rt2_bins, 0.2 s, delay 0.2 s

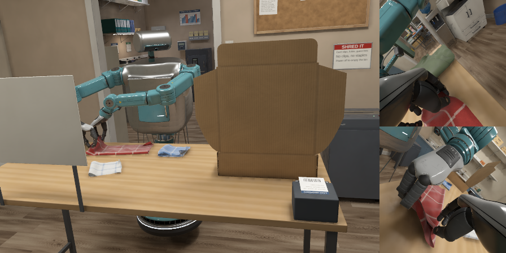R 547 -184 51, 0 17 -99, -2 99 17, 14, tips 15 32 124, 21 61 126, 4 61 125. L 448 -183 51, -1 7 -100, -11 99 7, 1, tips 16 -41 123, 21 -56 124, 4 -58 124. Base. Camera 1883 725 536, -93 -27 -27, -26 96 -7

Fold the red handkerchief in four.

0 127 123 126 137 128 128 176 128 122 128 128 133 128 128 133 128 128 129 132 128 128 128 255 128 128 128 128 128 128 128 128 128 128 128 128
